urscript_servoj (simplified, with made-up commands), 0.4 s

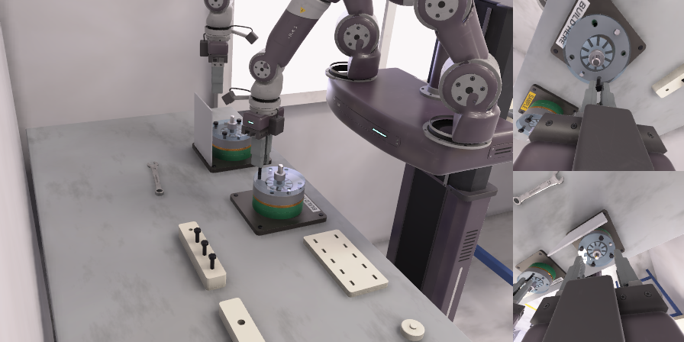R joints 33 15 22 110 0 33 -14, 348 -379 1053, 0 0 -100, -33 -94 0, 56. L joints -44 29 31 90 0 29 164, 348 -90 971, 1 -1 -100, 87 50 0, 12. Torso joints 802. Base. Camera 829 889 1527, -38 -79 -47, -91 41 6
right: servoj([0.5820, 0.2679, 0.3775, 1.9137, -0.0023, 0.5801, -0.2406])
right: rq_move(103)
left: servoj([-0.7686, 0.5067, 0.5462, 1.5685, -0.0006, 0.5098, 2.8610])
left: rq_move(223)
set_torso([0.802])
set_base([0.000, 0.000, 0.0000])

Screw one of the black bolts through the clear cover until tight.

left: servoj([-0.7703, 0.5263, 0.5591, 1.5621, -0.0013, 0.4822, 2.8632])
left: rq_move(254)
set_base([0.000, 0.000, -0.0001])
